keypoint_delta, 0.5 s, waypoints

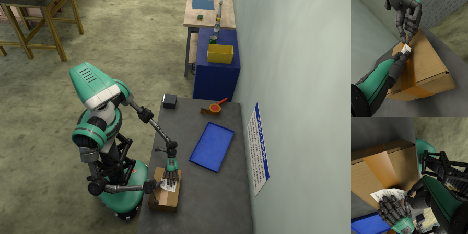R -52 1520 726, 64 46 62, -63 77 8, 0, tips 17 43 123, 17 52 125, 6 45 63, -10 43 56, -22 42 51. L 7 1589 820, 1 99 -14, -3 14 99, 32, tips 56 -104 75, 28 -147 92, 4 -155 100, -18 -145 98, -40 -123 85. Base. Camera 2457, 2 76 65, 100 -3 0

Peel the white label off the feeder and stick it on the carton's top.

R500500499500499501500499501t500499500i500501500m500500500r500500500l501500500 L501505498500497492499503522t499500500i498509510m501503504r500500500l500501501 B500500500
